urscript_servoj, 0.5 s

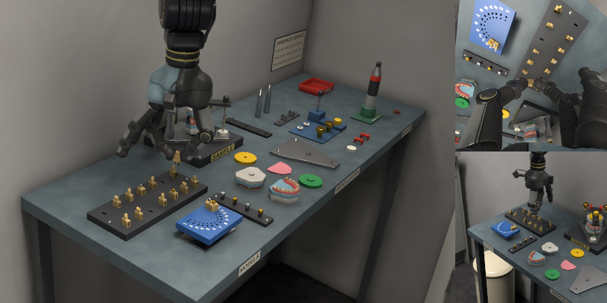R joints -51 76 -28 94 69 29 -65, 623 311 105, 0 0 -100, 75 66 0, 9, tips 0 -18 175, 30 99 175, 0 14 177, -30 100 174. Torso joints 858. Camera -159 841 589, 68 -57 -45, -60 -79 9
servoj([-0.8818, 1.3342, -0.4852, 1.6468, 1.2124, 0.5015, -1.1323])
rq_move(239)
set_thumb([0.000, -0.018, 0.175])
set_index([0.030, 0.099, 0.175])
set_middle([0.000, 0.014, 0.177])
set_ring([-0.030, 0.100, 0.174])
set_torso([0.858])

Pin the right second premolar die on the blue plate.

servoj([-0.7726, 1.2230, -0.2069, 1.8680, 1.2441, 0.1978, -1.8965])
rq_move(255)
set_thumb([0.000, -0.007, 0.171])
set_index([0.030, 0.094, 0.176])
set_middle([0.000, -0.002, 0.170])
set_ring([-0.030, 0.098, 0.176])
